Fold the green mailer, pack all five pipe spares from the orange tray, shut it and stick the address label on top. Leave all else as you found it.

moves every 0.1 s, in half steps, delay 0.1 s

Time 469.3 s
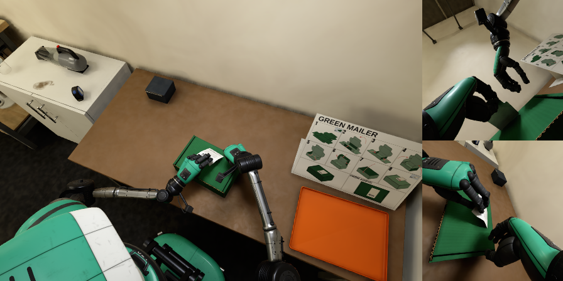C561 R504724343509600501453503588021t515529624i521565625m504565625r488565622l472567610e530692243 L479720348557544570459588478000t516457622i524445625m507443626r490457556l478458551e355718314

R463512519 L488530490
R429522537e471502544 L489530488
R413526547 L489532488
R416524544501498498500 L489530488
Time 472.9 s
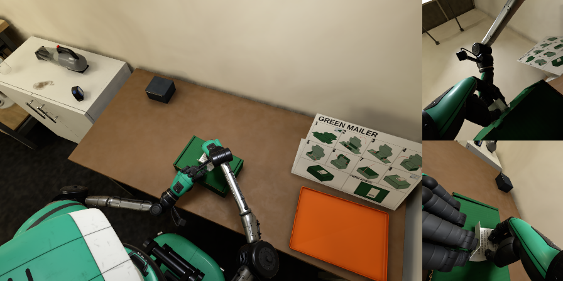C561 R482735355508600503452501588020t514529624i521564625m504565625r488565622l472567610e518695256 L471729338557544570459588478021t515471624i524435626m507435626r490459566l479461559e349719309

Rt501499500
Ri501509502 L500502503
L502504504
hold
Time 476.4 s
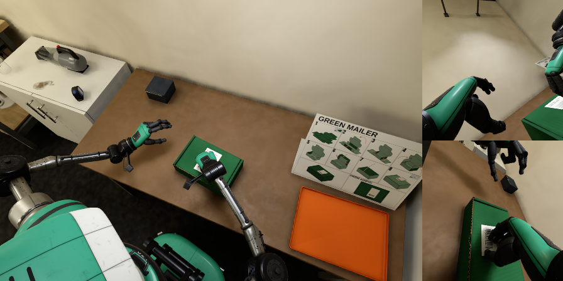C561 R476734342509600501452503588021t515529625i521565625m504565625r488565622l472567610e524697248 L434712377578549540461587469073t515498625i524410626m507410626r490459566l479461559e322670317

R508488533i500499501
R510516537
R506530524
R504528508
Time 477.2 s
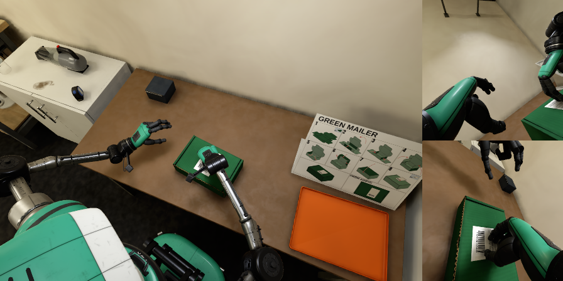C561 R478733348509600501452503588021t515529625i521565625m504565625r488565622l472567610e521696251 L434712377578549540461587469073t515498625i524410626m507410626r490459566l479461559e322670317

R526484543
R531510550
R518528531
R508528512
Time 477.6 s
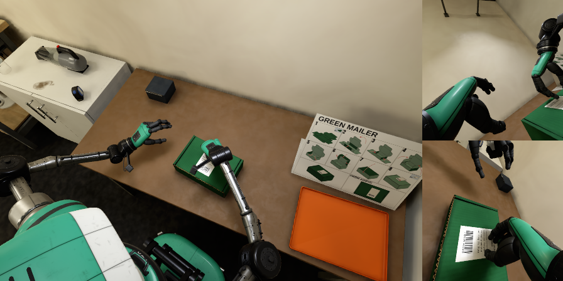C561 R483733356509600501452504588021t515529625i521565625m504565625r488565622l472567610e518695256 L434712377578549540461587469073t515498625i524410626m507410626r490459566l479461559e322670317

R503514503
hold
hold
R503510500i499501501
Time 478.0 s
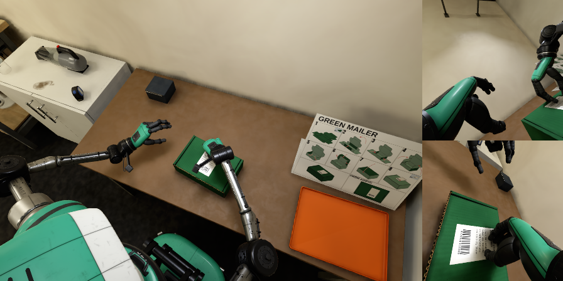C561 R483735357509600502452502587021t515529625i521564625m504565625r488565622l472567610e517695257 L434712377578549540461587469073t515498625i524410626m507410626r490459566l479461559e322670317

hold
Ri499503502 L500500500
R505490497499504502500
R510456495502510507500
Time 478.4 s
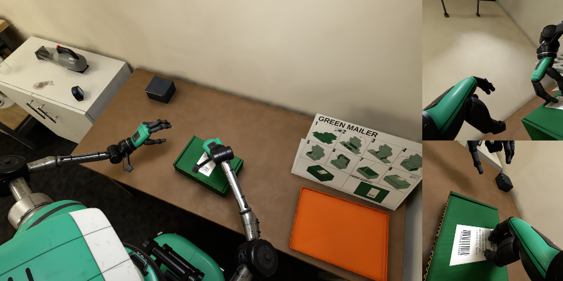C561 R483734356508600502452502588021t515529625i520565626m504565625r488565622l472567610e517695256 L434712377578549540461587469073t515498625i524410626m507410626r490459566l479461559e322670317

R519432490507514511500t500495500i500506500m500505500r500505500l500505500
R532434477508514512500t500490500i501510499m500511500r500511500l500511500e536486470
R551446465507516514500t500485500i501514499m500515500r500512500l500515500
R573452451507518516500t500483500i500516500m500517500r500514500l500517499
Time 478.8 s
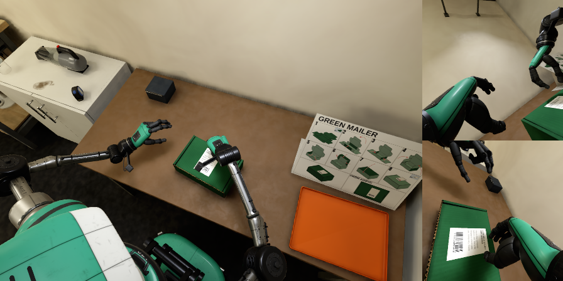C561 R490721352500600507463494593040t515519625i521575626m504575625r488575622l472578610e525693250 L434712377578549540461587469073t515498625i524410626m507410626r490459566l479461559e322670317

R586458442509518518500t500483500i500516500m500516500r500515500l501513499
R590458440509518518500r500513500
R589458439509520518500
R590458437509520518500l500502499
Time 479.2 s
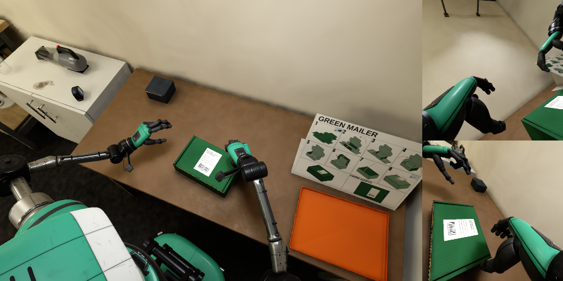C561 R510711339487598516480482596073t515503625i521591626m504591625r488591622l473591609e534694232 L434712377578549540461587469073t515498625i524410626m507410626r490459566l479461559e322670317

R570468452507514514500
R535484477502506507500
hold
hold
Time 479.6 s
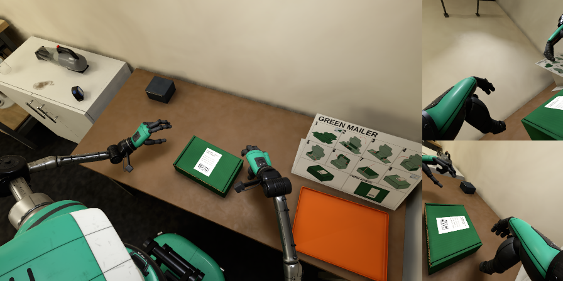C561 R517707334483597519485479597073t515502625i521591626m504591625r488591622l473589609e537693223 L434712377578549540461587469073t515498625i524410626m507410626r490459566l479461559e322670317

hold
hold
hold
R500500497e504494495
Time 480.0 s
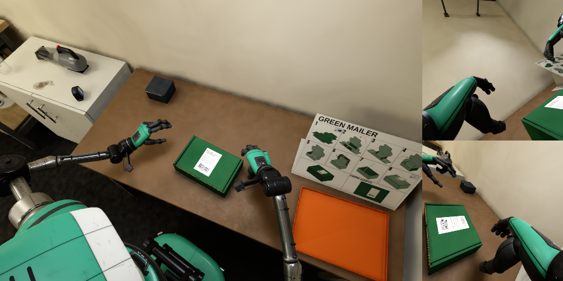C561 R517707334483597518485479597073t515502625i521591626m504591625r488591622l473589609e537693223 L434712377578549540461587469073t515498625i524410626m507410626r490459566l479461559e322670317

hold
hold
hold
hold
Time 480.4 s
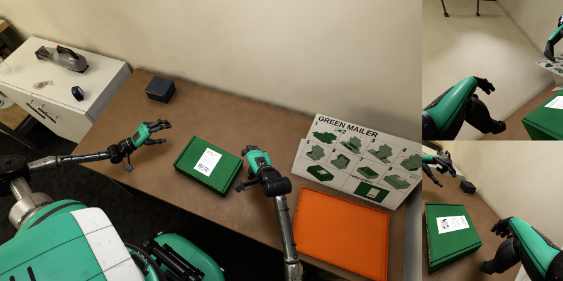C561 R517707334483597518485479597073t515502625i521591626m504591625r488591622l473589609e537692223 L434712377578549540461587469073t515498625i524410626m507410626r490459566l479461559e322670317

hold
hold
hold
hold
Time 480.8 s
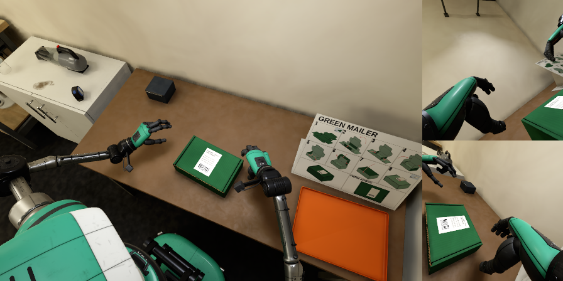C561 R517707334483597518485479597073t515502625i521591626m504591625r488591622l473589609e537692223 L434712377578549540461587469073t515498625i524410626m507410626r490459566l479461559e322670317

hold
hold
hold
hold
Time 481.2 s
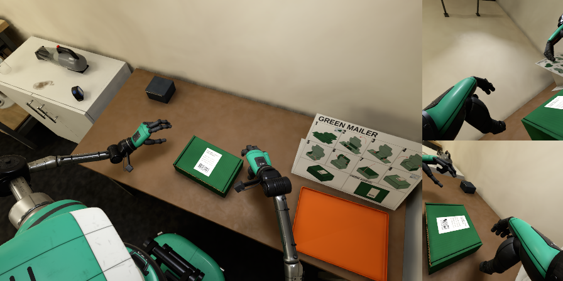C561 R517707334483597518485479597073t515502625i521591626m504591625r488591622l473589609e537692223 L434712377578549540461587469073t515498625i524410626m507410626r490459566l479461559e322670317

done
